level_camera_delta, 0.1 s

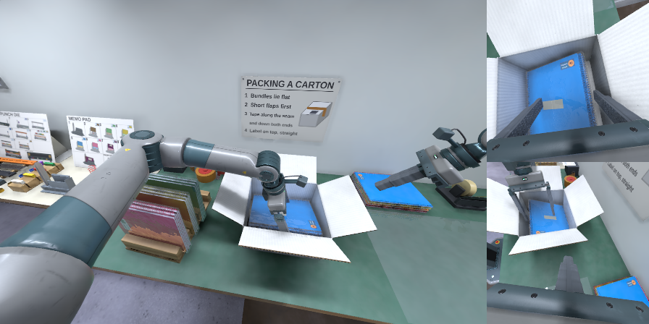R 454 398 406, -50 82 28, 49 0 87, 0. L 157 532 384, 35 93 5, -15 11 -98, 128. Base. Camera 640, 0 59 80, 100 0 0

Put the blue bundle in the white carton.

R500500500 L499499495494500501500 B500500500
